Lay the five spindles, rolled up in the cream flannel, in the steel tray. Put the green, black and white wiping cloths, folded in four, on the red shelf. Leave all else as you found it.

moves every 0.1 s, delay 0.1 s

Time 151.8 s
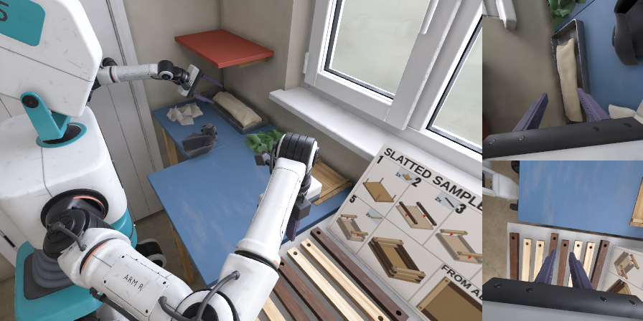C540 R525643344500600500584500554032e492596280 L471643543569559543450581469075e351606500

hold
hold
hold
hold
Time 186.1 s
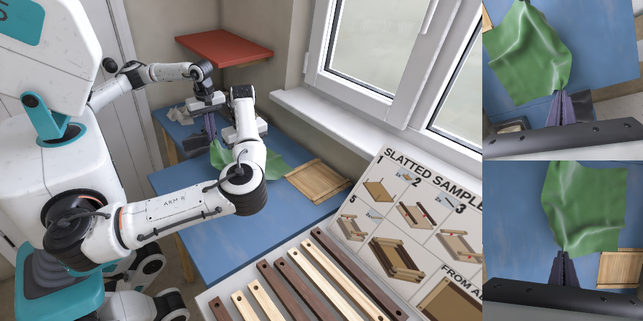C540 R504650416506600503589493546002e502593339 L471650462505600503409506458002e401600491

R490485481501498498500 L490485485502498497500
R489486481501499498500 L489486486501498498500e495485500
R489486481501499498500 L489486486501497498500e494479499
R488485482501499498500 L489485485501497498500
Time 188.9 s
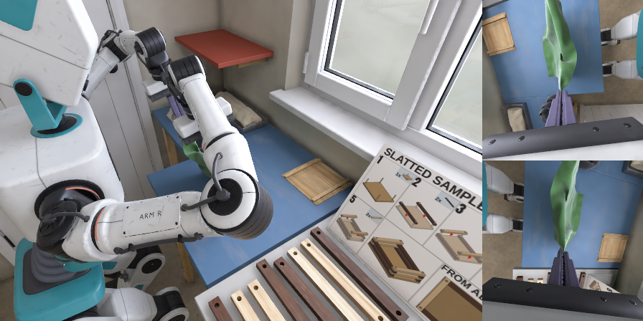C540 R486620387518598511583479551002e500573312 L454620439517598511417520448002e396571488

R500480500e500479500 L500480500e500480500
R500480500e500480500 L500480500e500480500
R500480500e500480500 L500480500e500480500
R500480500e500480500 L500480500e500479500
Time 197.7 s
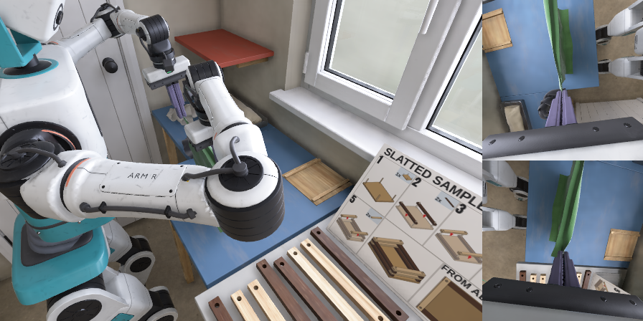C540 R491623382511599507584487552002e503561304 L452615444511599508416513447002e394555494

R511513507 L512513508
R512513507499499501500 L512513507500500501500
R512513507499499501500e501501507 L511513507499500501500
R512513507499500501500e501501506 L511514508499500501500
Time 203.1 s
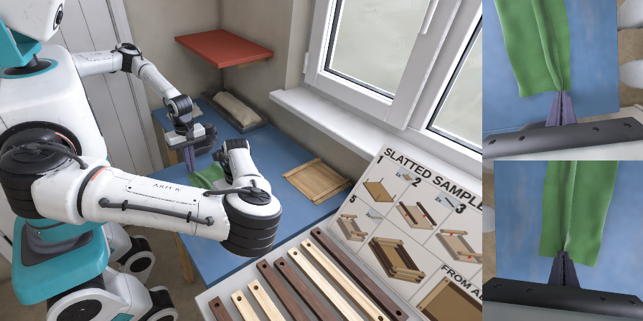C540 R497673384499600499585501553002e504583313 L452671441500600499415500447002e400584491

R499501499500500499507 L499502499500500500507
R497500498500500500513 L498502499500500500509
R497501498 L498502499
R497501498500500501509 L498503499500500501513
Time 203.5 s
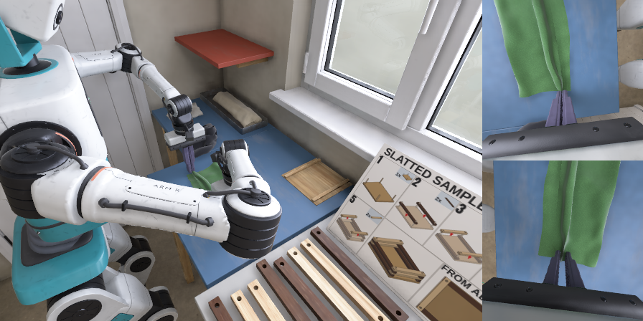C540 R496673383500600500585500553016e504583312 L452672441501600499415500447012e400584492

R497500497 L498501499
R497500498500500500508 L498500499500500500504
R497501498 L498500499
R496501498500500500506 L499501499500500500504
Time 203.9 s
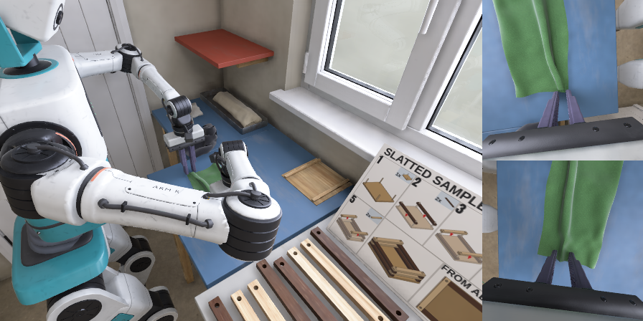C540 R495673382500600500585501553029e504583311 L451672441500600499415500447019e400584491

R496500498 L499501499
R497500498500500500506 L498501499500500500504
R497501498 L498501499
R497501498500500500507 L499501499500500500504
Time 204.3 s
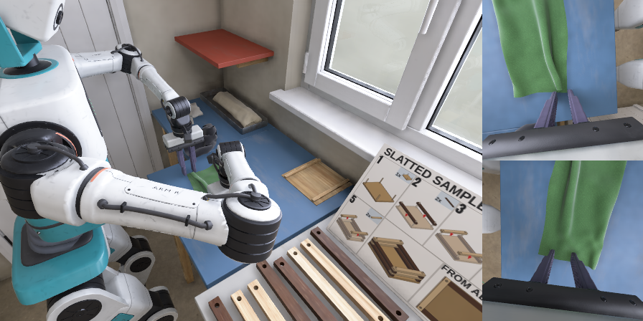C540 R493673381500600500585500553041e503583311 L450673440500600499415500447027e399584491

R497500498 L499501499
R497500498500500500507 L498501499500500500504
R497501498 L498501499
R497501498 L498501499
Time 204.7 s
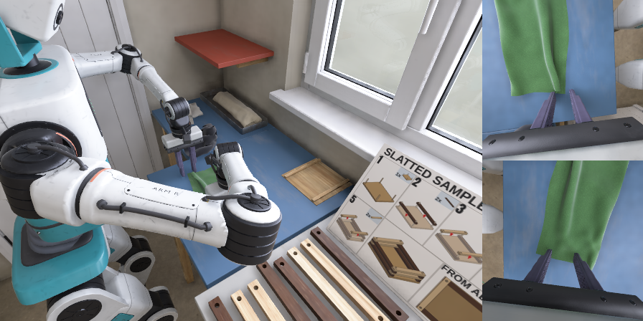C540 R492673381500600500585500553055e503584310 L450673440500600499415500447035e399585491

hold
hold
hold
R500493500 L501492500
R500484500 L502484500
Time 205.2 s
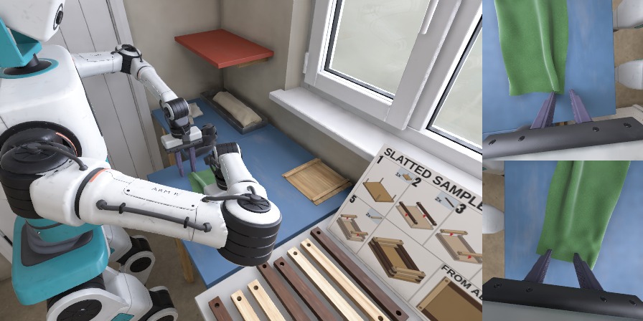C540 R491673380500600500585500553054e503584310 L449673439500600499415500447035e399585492

R502477502 L506477499
R504474502 L509474499
R505473503 L513473499
R505473503 L514474499
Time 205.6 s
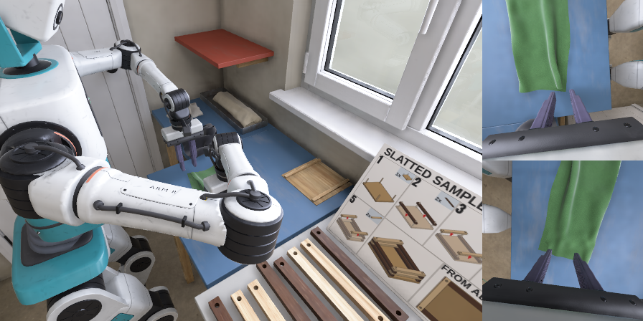C540 R492666381500600500585500553055e504580308 L451666439500600499415500447035e400581492

R505473504 L514474499
R505475503 L514475499
R504481502 L511480499501500500500
R503487502 L507487499
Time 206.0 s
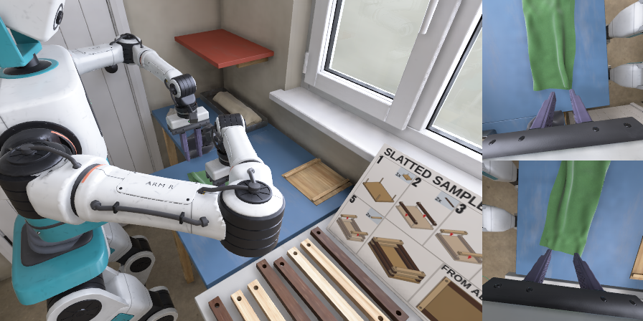C540 R494653382500600500585500553055e504575308 L458653439500600499415500447035e404575490

R501494501 L504494500
hold
R500500500 L500500500
hold
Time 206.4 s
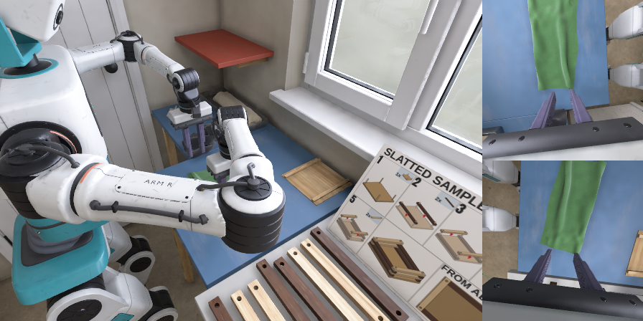C540 R495649383500600500585500553055e504573308 L460649439500600500415500447035e405574489

L500500500500499500504
R502499496 L502501498500496500500
R505498490500500500503 L504501495500491500511
R507497485 L507501491500487500500
R508496483e496495483 L508502490500484500506
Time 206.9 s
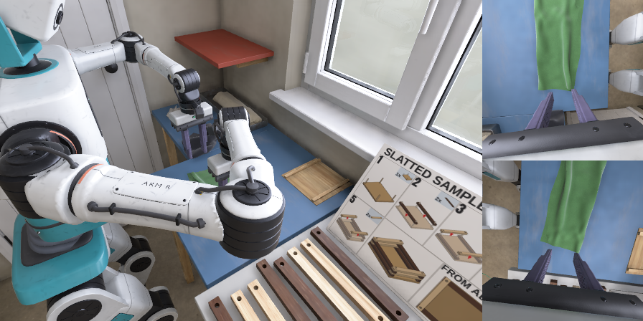C540 R496649380500600500585500553055e504573306 L461649437500600500421500439046e406574489

R509496482e496493483 L508502490500483500500
R509496482499500500497 L508502490500483500507e511498492
R509496482 L509502489500483500500e510499492
R509496482 L509502489500483500507e511501491
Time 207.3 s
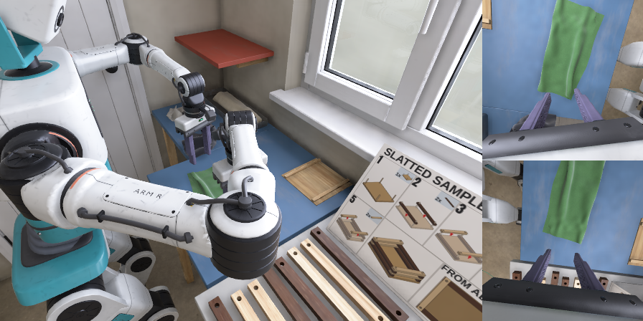C540 R500647373500600500585500553058e502571299 L464650433500600500436500423059e411574485

R509497482 L508502489500483500500
R509496482 L508502490500483500506
R509495482 L509500490500483499500
R508496482 L508503489500483499503
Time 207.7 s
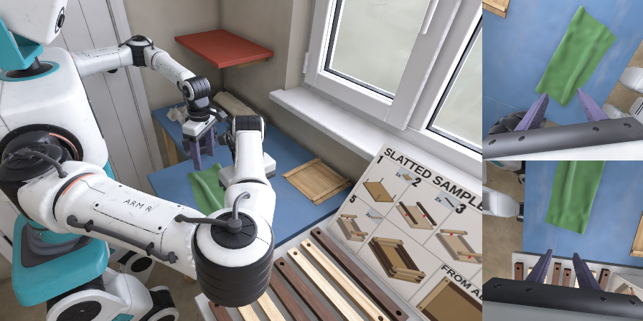C540 R504645365500600500585500553052e499571291 L468651429499600500459500409072e416575481

R508496482500500499503 L508504489500483500500
R508496482 L508506489500483500500
R509495482500500500500 L508508488500483500500
R509495482500500501495 L508509488500483500500
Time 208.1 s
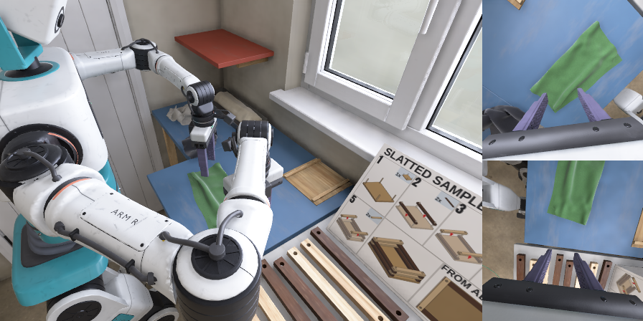C540 R508643356501600500585500553055e495571283 L472653423499600500487500401075e420577477

R509496481 L508509488500483499500
R509496481 L507509488500483499500
R508495482500500499505e491496488 L507509488500483500500
R508495482 L508509487500483500500
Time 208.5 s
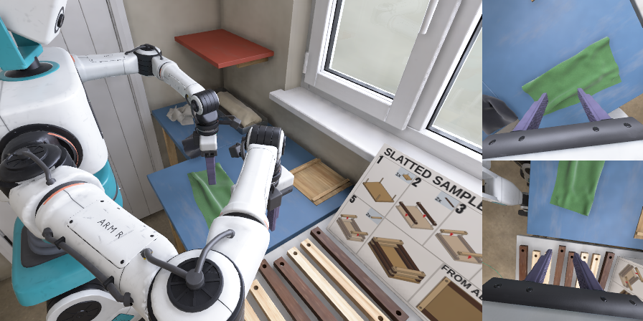C540 R512642349500600500585500553053e491571277 L475657419500600500510500401075e424579472

R509496481499500500500 L508509488500483499500
R509496482 L507509489500484499500
R507496487 L506506491500487500500
R504498491 L504504494500492500500
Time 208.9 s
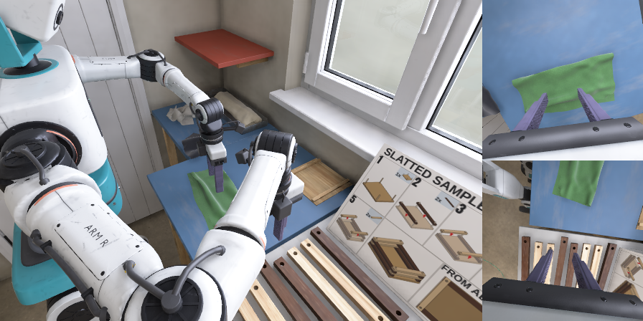C540 R516640341500600499585500553050e487570272 L479661413500600500535500406075e427582467

R502499496 L501502497500496500500
hold
R500500500 L500500500
hold
L500501500
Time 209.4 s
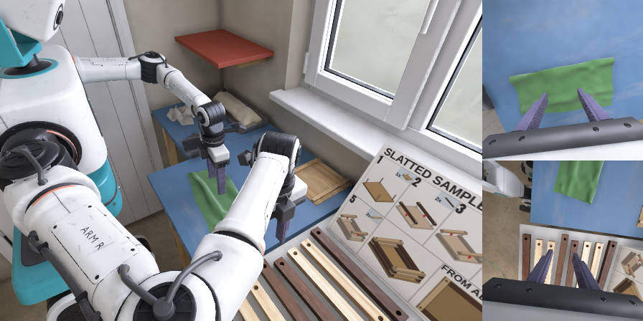C540 R517639339500600499585500553050e486570271 L480662412499600500543500410075e428583465

L500504500
L500508500
L500512499
L501515499500501499500
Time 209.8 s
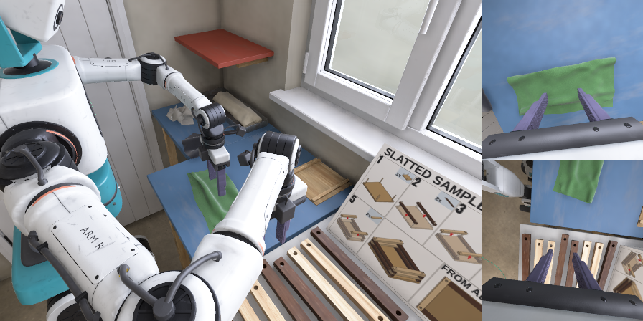C540 R517639339500600499585500553050e486570271 L480663412500600500543500410075e428584465

L501516500
L500515500
L500512499
L500508499
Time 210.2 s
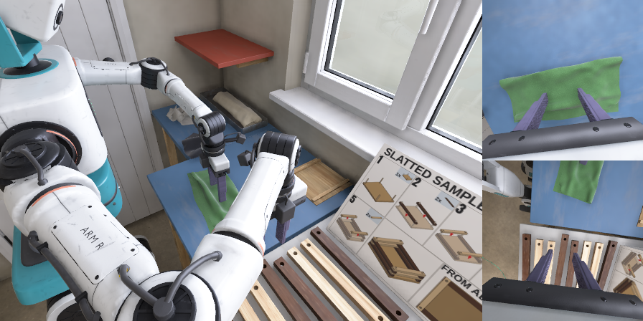C540 R517639339500600499585500553050e486570271 L480671412500600500542500409075e428587464

hold
hold
hold
L500501500
L500502500
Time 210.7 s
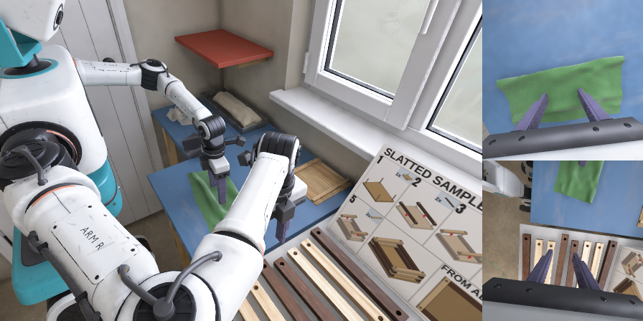C540 R517639339500600499585500553050e486570271 L480672411500600500542500409075e428588464

L500502500
L501502500
hold
L500502500
